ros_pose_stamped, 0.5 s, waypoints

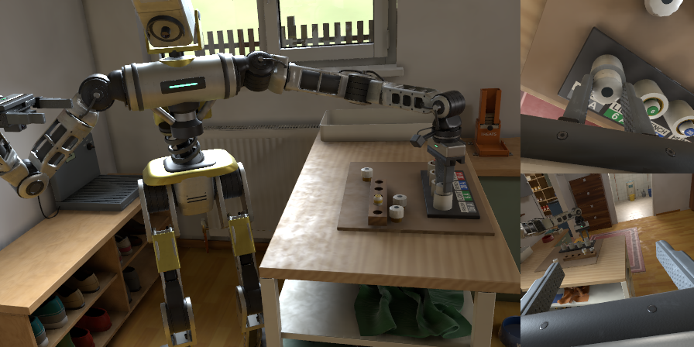R 314 -298 388, 37 93 -7, 93 -37 -1, 110. L 413 593 84, 0 0 -100, -99 16 0, 34. Base. Camera 1417 -118 599, -91 21 -36, 26 96 -9
right_pose: {position: {x: 0.3142, y: -0.2985, z: 0.3882}, orientation: {x: -0.606, y: -0.409, z: -0.562, w: 0.386}}
right_gripper: {position: 0.1100}
left_pose: {position: {x: 0.4125, y: 0.5927, z: 0.0844}, orientation: {x: -0.647, y: 0.763, z: -0.001, w: 0.000}}
left_gripper: {position: 0.0336}
base: {forward: 0.0000, left: 0.0000, turn_left: 0.000}

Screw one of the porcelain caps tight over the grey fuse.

right_pose: {position: {x: 0.3137, y: -0.2994, z: 0.3879}, orientation: {x: -0.606, y: -0.409, z: -0.562, w: 0.386}}
left_pose: {position: {x: 0.4125, y: 0.5927, z: 0.0844}, orientation: {x: -0.389, y: 0.921, z: -0.001, w: 0.000}}
left_gripper: {position: 0.0247}
